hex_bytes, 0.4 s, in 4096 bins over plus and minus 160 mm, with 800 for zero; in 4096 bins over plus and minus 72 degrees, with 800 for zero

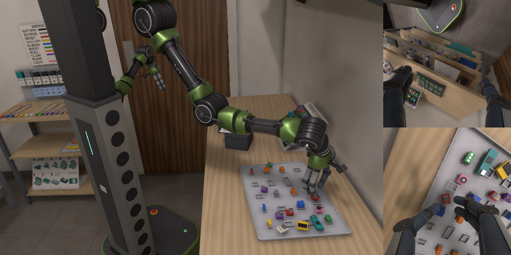R 356 621 725, -4 100 -3, -84 -5 -54, 25, tips 0 -22 146, 12 21 146, -12 20 146. L -219 491 1569, 36 88 -31, -6 35 93, 126, tips 0 75 145, 12 -74 147, -12 -74 147. Base. Camera 679, -4 44 90, 99 10 0

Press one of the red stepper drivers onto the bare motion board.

8017F49427FE8017D9CD3800800800800800800800800800800800800800800800000800800800800800800800800800800800800
